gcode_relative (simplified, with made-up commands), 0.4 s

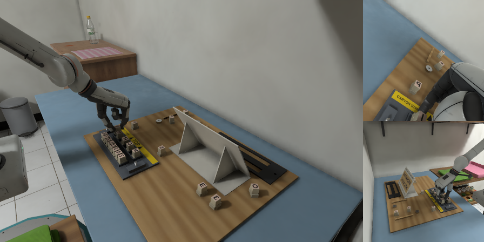R 516 -57 64, 0 0 -100, 100 1 0, 4, tips 22 50 176, 22 87 178, 9 64 89, -14 61 80, -31 59 73. Base. Camera 295 -806 511, 51 71 -49, 81 -58 0

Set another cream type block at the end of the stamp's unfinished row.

G91 G1 X-0.2 Y-0.5 Z-14.5 A0.0 B0.0 C0.0 S0.0
